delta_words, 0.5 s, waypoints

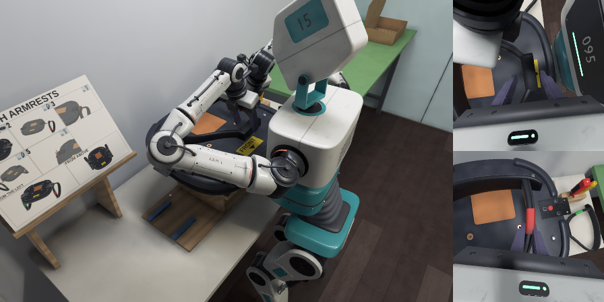R 43 684 1043, -24 89 39, 84 -2 55, 16. L 51 659 891, 20 94 27, 79 1 -61, 64. Base. Camera 1057, -2 66 75, 100 3 0

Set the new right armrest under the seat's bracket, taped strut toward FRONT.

R right 61 up 23 away 69 tipnear 17 cw 14 tipleft 2 close 16 L left 52 up 96 near 69 B500500500
